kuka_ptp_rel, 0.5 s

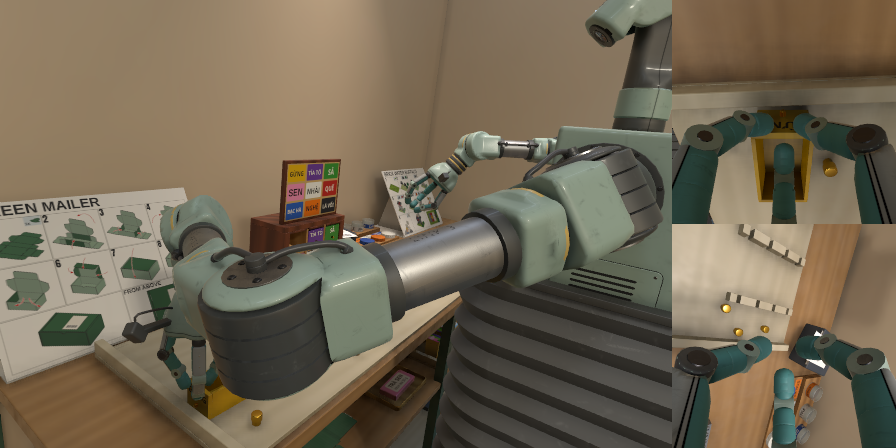R joints 117 79 -117 110 109 -57 55, 523 -384 238, 55 31 -77, 83 -25 49, 24, tips 0 -20 146, 17 10 147, -17 10 146. L joints 57 61 -61 96 111 -111 -86, 473 406 62, 0 0 -100, 89 46 0, 20, tips 0 18 147, 16 -9 147, -16 -9 146. Torso joints 373. Base. Camera 15 739 456, 56 -80 -24, -80 -59 9

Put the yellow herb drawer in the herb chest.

R: GRIP(24.3)
L: PTP_REL {A1 -0.65, A2 -0.10, A3 0.07, A4 -0.20, A5 -0.75, A6 0.75, A7 -0.51}
L: GRIP(4.8)
L: SET_thumb({thumb_x 0.0, thumb_y -7.4, thumb_z 0.2})
L: SET_index({index_x -5.4, index_y 3.4, index_z 0.2})
L: SET_middle({middle_x 2.8, middle_y 1.1, middle_z 0.1})
